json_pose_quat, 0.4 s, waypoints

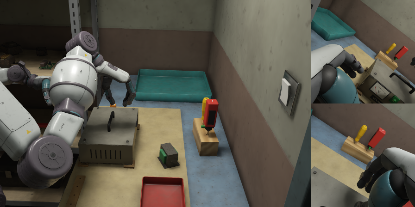R 551 -239 1016, 2 0 -100, 83 -55 2, 28, tips 22 35 153, 33 83 154, 9 85 154. L 418 44 937, 7 -92 -39, -100 -7 0, 105, tips 21 5 153, 30 -121 155, 6 -121 154. Base. Camera 76 -1203 1549, 50 74 -45, 84 -54 3
{"right": {"position": [0.551, -0.239, 1.016], "rotation": [0.004, 0.880, 0.474, 0.012], "gripper": 0.028, "thumb": [0.022, 0.035, 0.153], "index": [0.033, 0.083, 0.154], "middle": [0.009, 0.085, 0.154]}, "left": {"position": [0.418, 0.044, 0.937], "rotation": [0.376, 0.610, -0.568, 0.404], "gripper": 0.105, "thumb": [0.021, 0.005, 0.153], "index": [0.030, -0.121, 0.155], "middle": [0.006, -0.121, 0.154]}, "base": [0.000, 0.000, 0.000]}

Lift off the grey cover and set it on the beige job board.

{"right": {"position": [0.524, -0.219, 0.979], "rotation": [0.000, 0.883, 0.470, 0.005], "gripper": 0.034, "thumb": [0.021, 0.031, 0.154], "index": [0.033, 0.085, 0.155], "middle": [0.009, 0.086, 0.154]}, "left": {"position": [0.418, 0.044, 0.936], "rotation": [0.376, 0.611, -0.568, 0.404]}}
